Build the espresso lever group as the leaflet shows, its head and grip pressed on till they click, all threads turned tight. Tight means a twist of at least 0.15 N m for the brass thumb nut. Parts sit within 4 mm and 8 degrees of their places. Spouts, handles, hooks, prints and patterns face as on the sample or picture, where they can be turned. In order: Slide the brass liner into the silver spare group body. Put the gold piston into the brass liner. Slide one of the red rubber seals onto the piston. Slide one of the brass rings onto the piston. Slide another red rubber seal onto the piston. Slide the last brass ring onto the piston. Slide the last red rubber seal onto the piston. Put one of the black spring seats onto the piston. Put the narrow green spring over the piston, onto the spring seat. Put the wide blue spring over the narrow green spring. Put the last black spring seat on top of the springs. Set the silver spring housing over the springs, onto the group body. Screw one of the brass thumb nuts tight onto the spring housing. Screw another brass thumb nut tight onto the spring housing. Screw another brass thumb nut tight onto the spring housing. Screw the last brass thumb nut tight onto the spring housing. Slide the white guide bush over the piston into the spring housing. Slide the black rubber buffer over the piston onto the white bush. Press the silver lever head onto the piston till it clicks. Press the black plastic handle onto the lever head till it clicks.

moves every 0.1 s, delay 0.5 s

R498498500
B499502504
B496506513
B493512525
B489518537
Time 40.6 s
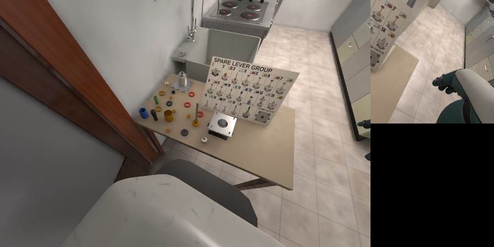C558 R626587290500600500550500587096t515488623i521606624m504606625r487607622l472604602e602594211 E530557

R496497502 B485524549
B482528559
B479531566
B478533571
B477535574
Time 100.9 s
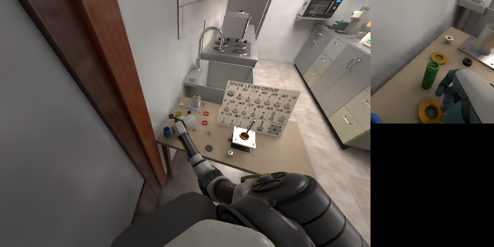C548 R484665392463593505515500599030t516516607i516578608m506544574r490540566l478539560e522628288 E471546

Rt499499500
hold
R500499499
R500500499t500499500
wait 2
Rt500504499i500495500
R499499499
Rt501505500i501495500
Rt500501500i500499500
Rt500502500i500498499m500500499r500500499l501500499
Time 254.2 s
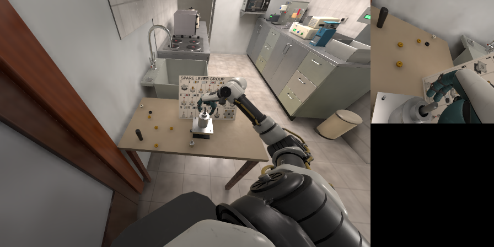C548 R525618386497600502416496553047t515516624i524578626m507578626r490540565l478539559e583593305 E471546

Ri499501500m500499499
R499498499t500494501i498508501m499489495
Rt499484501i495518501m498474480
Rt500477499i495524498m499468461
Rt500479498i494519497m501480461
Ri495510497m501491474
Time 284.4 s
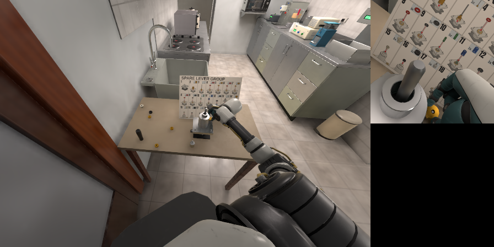C548 R537644394481598501489497599001t500536620i519559625m506545563r490543556l478542551e579608294 E471546

R506498499t506487502i499511500m500499503r500499502l500499501
Rt511486503i498514500m500499506r500497503l500499504
Rt511490503i495513499r500498506l500499503
Rt509496502i495505500m500500506r500499504l501499505
R498490499t505499501i497498500m500500505l501499504
R498476500t503500501m500500505r500500502l500500503
R501461505500499500500t502500500r500500502l500500502
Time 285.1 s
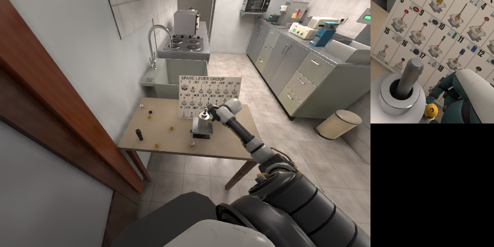C548 R537644394482598501490497599013t502528621i520568625m506544565r490542557l478541552e578608294 E471546

R503450511500497500500t502500500r500500502
R496448514500495500500t501500500r500500502
R481453513500494500500r500500502l501500501
R463466508500493500500r500500502
R449479502500492500500l500499501
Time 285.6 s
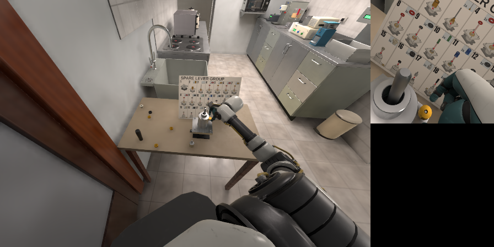C548 R538639394482598502491497600022t513521624i515573625m506544573r490540563l478540558e579606295 E471546

R442492497500493500500
R441500494500493500500
R443508492500494500500
R446515491501495500500
R449524489501496500500
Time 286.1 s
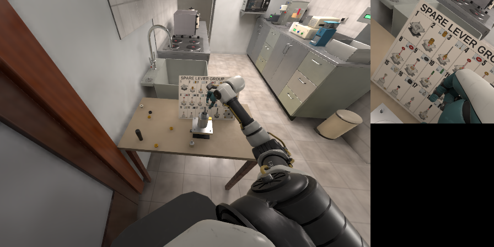C548 R529618400482598500481497598022t515521624i515573625m506544574r490540566l479540559e573602306 E471546

R454532488500496500500
R459539487500497500500
R463542487500498500500
R464544487500498500500
R466542488501498500500
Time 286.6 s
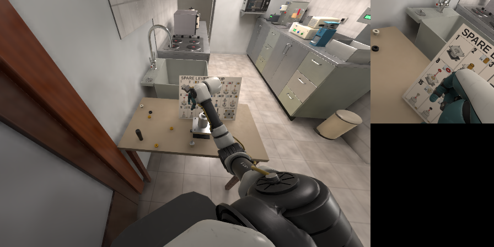C548 R501622397482598498471496596022t515521624i515573625m506544574r490540566l478539560e543614310 E471546

R469539488
R475530490501499500500
R484518493
R493508496
R498501499500500500500
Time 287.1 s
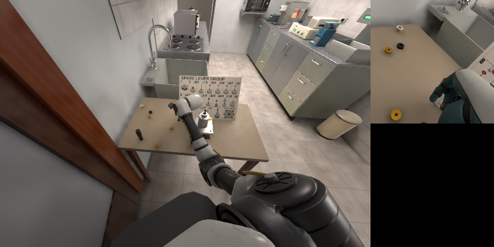C548 R482642392482598497467497594022t515521624i515573625m506544574r490540566l478539560e523622300 E471546

R500498499
hold
R500499499
R500509499
R500518499
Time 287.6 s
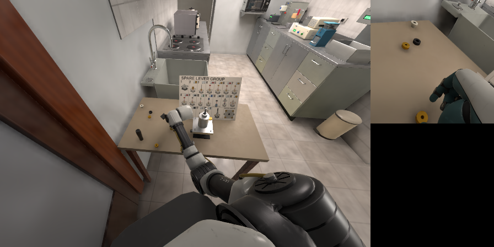C548 R473653389482598497465496594022t515521624i515573625m506544574r490540566l478539560e515624294 E471546

R500522499
R500519499
R499512499
hold
hold
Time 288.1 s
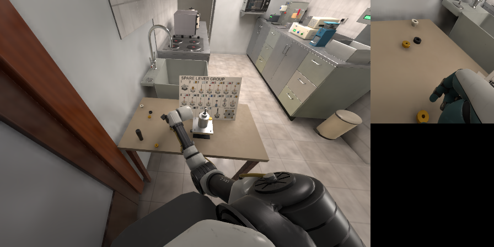C548 R473656389482598497465496594022t515521624i515573625m506544574r490540566l478539560e515624294 E471546

hold
hold
hold
R501498499
hold
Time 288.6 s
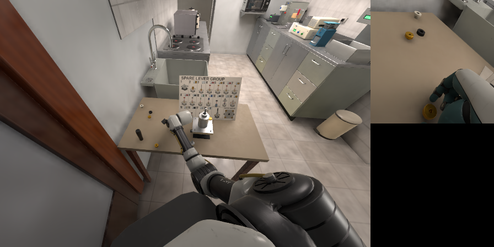C548 R473663389482598497465496594022t515521624i515573625m506544574r490540566l478539560e516625293 E471546

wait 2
Rt500504500i500496500
hold
Rt500504500i500496500
Rt500504500i500496500
Ri500496500
Rt500503500i500496500
Rt500503500i500495500
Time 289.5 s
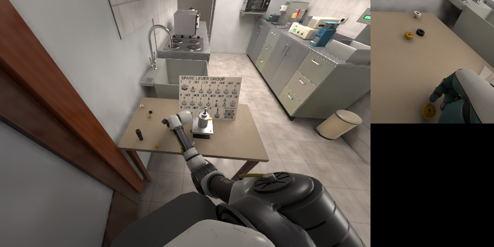C548 R473663389482598497465496594021t515522624i515572625m506544574r490540566l478539560e516625293 E471546

Rt500504500i500495500
Rt500501500i500499500
Rt501505499i501495499m500500499r500500499l501501499
Rt501509497i502491497m500500497r500500497l501500497
hold
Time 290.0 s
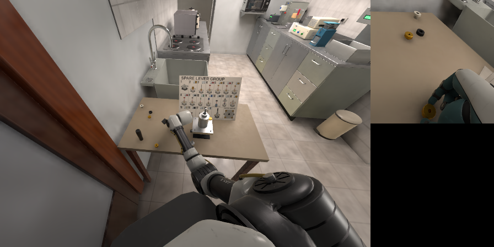C548 R473663389482598497465496594012t515528624i515566625m506544574r490540566l478539560e516625293 E471546

R500497499t500511497i501489497m500500497r500500497l501500497
R501488498t500509498i500492498m500500497r500500497l501501497
R504478495500501500500t500506499i500495499m500500497
R513471484500503500500t501504499i501496499m500500497r500500497l500500498
R524468473500506500500m500500497r500501498l499501499
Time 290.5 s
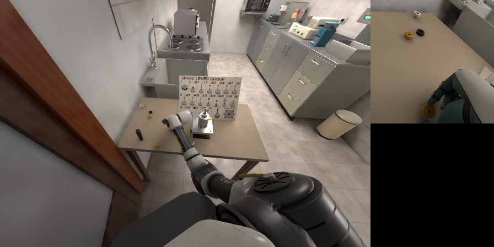C548 R473663389482598497465496594010t515529624i516564626m506544573r490540565l479539559e516625293 E471546

R531467466500508500500t501505499i501495499
R533467464500508500500t500507499i500494499
R535468464500509499500t500508499i500493498r500501499l500500499
R536471465499511499500t501508498i501491497m500500499
R540475467499514500500t501509498i502490497m500501498r500501498l500501498
